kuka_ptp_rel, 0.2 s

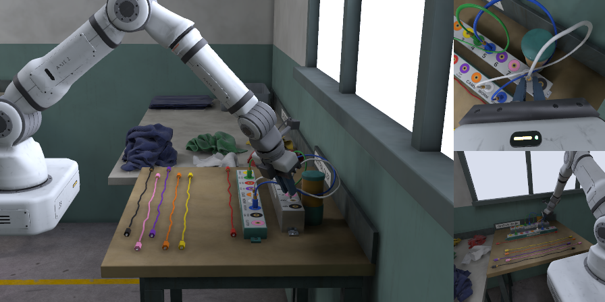R joints 8 45 92 50 30 -88, 732 -7 959, 40 33 -85, 64 -77 0, 13. Torso joints 569. Camera 532 -1305 1420, 3 96 -27, 100 -3 0

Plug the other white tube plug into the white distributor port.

PTP_REL {A1 -0.98, A2 0.45, A3 -0.72, A4 -0.34, A5 -0.33, A6 1.24}
GRIP(0.0)
